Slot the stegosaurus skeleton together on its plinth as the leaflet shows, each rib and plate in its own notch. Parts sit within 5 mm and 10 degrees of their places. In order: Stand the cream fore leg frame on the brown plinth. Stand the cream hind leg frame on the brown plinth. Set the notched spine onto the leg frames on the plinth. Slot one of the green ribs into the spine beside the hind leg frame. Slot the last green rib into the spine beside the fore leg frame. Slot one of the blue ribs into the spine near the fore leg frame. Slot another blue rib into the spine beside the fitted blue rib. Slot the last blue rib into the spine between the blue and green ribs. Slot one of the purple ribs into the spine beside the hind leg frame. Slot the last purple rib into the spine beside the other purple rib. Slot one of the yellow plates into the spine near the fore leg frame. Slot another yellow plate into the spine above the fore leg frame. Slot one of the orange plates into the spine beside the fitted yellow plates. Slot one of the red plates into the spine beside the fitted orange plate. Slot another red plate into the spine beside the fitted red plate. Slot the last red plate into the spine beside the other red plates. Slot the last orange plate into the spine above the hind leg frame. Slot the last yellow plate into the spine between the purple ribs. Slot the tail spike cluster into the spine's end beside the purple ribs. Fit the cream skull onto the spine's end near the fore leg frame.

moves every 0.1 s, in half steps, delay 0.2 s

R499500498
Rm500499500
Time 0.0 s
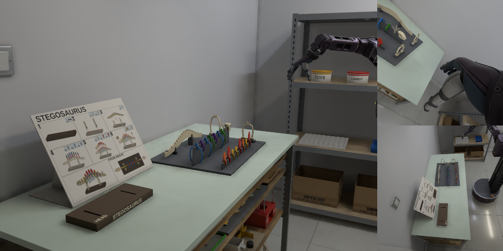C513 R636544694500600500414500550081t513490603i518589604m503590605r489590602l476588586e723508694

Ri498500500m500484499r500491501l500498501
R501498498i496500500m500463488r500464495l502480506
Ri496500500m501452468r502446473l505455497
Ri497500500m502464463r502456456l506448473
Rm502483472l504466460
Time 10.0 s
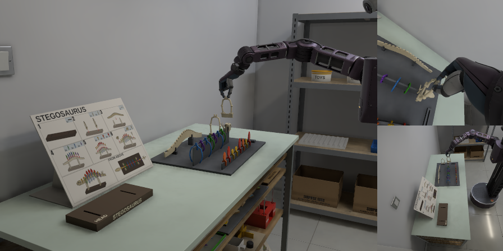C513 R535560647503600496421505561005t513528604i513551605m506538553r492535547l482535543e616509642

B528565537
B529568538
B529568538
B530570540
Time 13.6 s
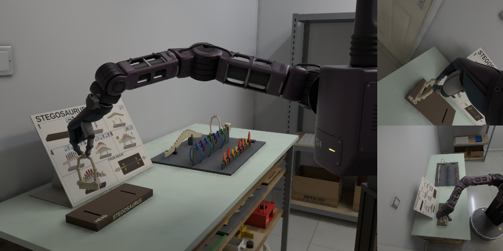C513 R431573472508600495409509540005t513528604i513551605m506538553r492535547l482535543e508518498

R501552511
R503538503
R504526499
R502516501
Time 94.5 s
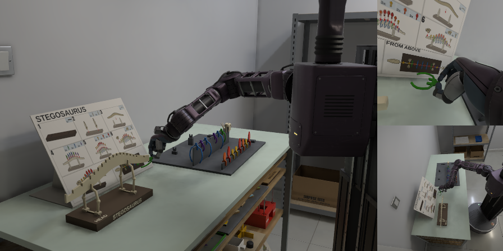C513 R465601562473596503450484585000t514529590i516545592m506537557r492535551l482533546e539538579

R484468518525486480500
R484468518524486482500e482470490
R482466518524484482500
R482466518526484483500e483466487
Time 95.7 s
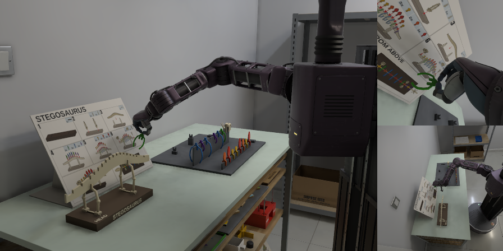C513 R455582575501588547419473552000t514529590i516545592m506537557r492535551l482533546e530525572

R487460515524484482500
R489456515524484482500e493474489
R489456515524486482500
R487452515526484483500
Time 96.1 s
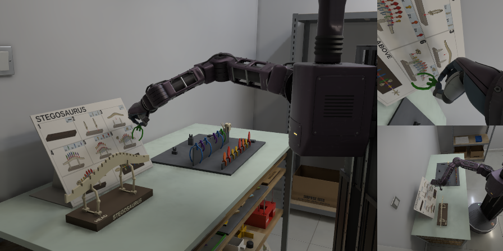C513 R453575579506580560412476540000t514529590i516545592m506537557r492535551l482533546e529522571

R487450515526484483500
R489448515524486482500
R492446514522488484500
R495452509517490486500
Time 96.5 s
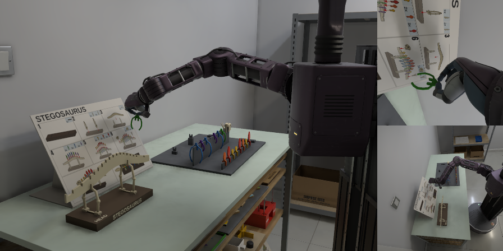C513 R450564583508566575405483525000t514529590i516545592m506537557r492535551l482533546e528516569

R496460505513492491500
R499474502
R500484500
hold
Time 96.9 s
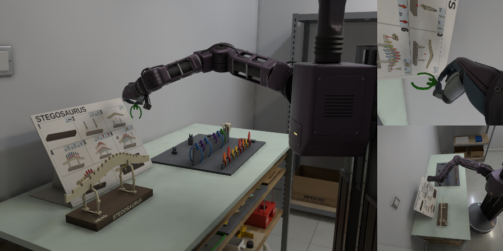C513 R448556585508558581402488518000t514529590i516545592m506537557r492535551l482533546e529514568

hold
hold
B500502499
B501508497
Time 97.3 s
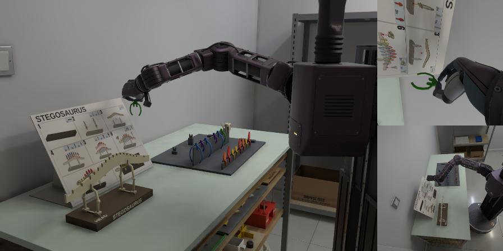C513 R448555586508557582402488518000t514529590i516545592m506537557r492535551l482533546e529513568

B502516494
B504525491
B505533488
B506541485
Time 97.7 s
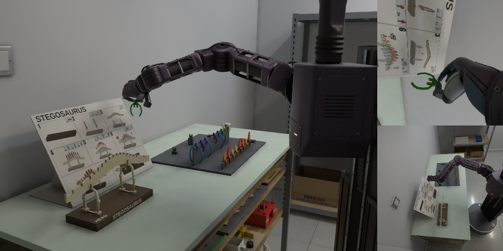C513 R449555584509557582402489519000t514529590i516545592m506537557r492535551l482533546e529513566

R501498496 B507549483
B508555480
B509560478
B510564477
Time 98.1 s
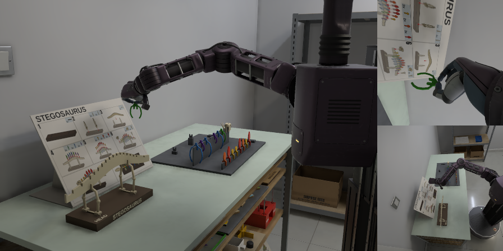C513 R450555570513557581404488524000t514529590i516545592m506537557r492535551l482533546e530513547

B511568476
B511570474
B511572473
B511571474
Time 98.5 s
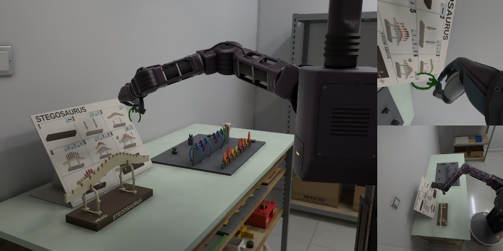C513 R451555555518557580405488530000t514529590i516545592m506537557r492535551l482533546e529513530

B511572474
B511570475
B510567476
B510563477
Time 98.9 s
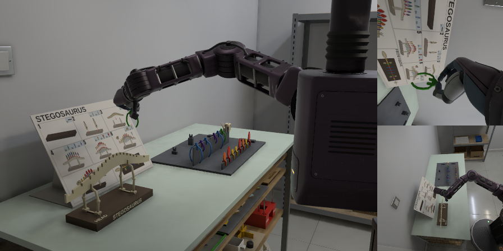C513 R452555533525557578408488538000t514529590i516545592m506537557r492535551l482533546e527513499

B509557479
B508552481
B506545484
B505538486
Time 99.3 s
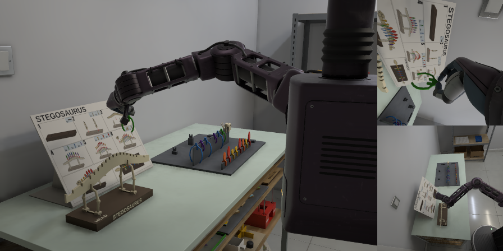C513 R450555518530557577411488543000t514529590i516545592m506537557r492535551l482533546e523513479

B504530489
B503522492
B502513495
hold
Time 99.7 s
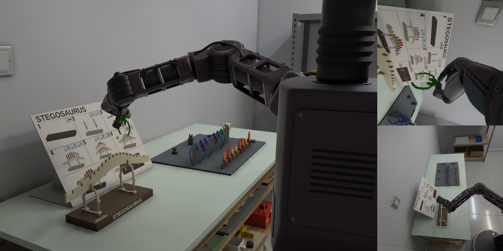C513 R449554509533557576412488546000t514529590i516545592m506537557r492535551l482533546e521513468

hold
B500500500
R501500498498502501500
R497512495491502501500
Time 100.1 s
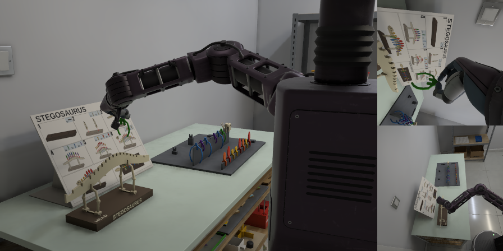C513 R450555509533557575412488547000t514529590i516545592m506537557r492535551l482533546e521513467

R497532497486504504500
R499558502487504502500
R500572500493502502500
R501568498498500501500
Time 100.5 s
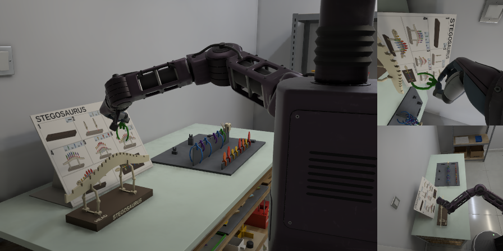C513 R449559509533562571414490549000t514529590i516545592m506537557r492535551l482533546e520514467

R501552496
R501534496
R501522496e492506498
R501512498
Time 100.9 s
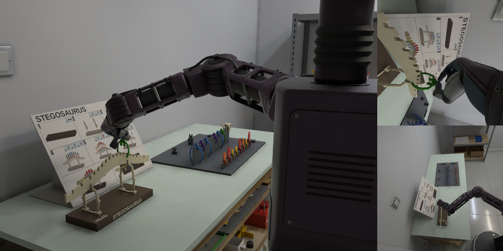C513 R449572509533564570414491550000t514529590i516545592m506537557r492535551l482533546e518522468

hold
hold
R501498496
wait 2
R501500496
R502502494500502500500
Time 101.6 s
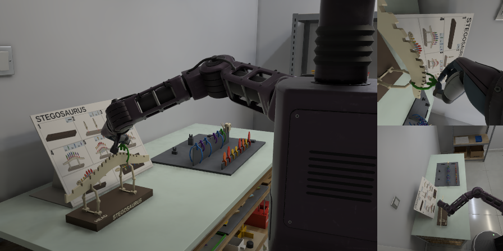C513 R449574509533564569414491550000t514529590i516545592m506537557r492535551l482533546e517522467

R502504494
R500506494
R501508496
R501508498
